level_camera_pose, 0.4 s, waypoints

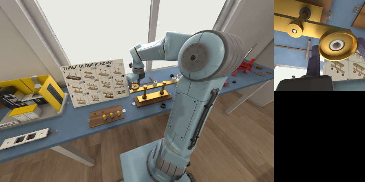R 8 382 478, 0 100 1, -72 1 -69, 61. Base. Camera 1429, 0 69 72, 100 0 0
R502595370500600501428501431061 B500500500

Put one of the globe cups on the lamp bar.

R502602370500600501428500431043
